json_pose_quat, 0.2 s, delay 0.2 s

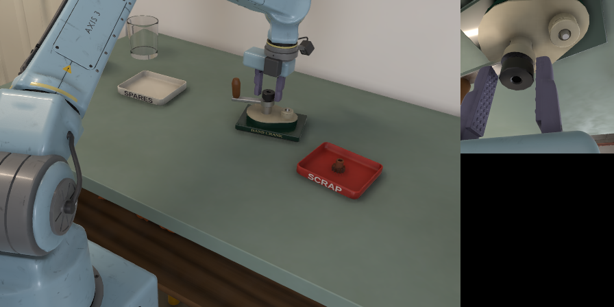R 661 -59 79, 0 0 -100, -2 -100 0, 38. Base. Camera -187 -410 527, 73 39 -55, 50 -86 6
{"arm": {"position": [0.661, -0.059, 0.079], "rotation": [0.002, 1.000, -0.009, 0.000], "gripper": 0.038}, "base": [0.000, 0.000, 0.000]}

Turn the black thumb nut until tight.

{"arm": {"position": [0.675, -0.053, 0.079], "rotation": [0.000, 0.904, 0.429, 0.000]}}
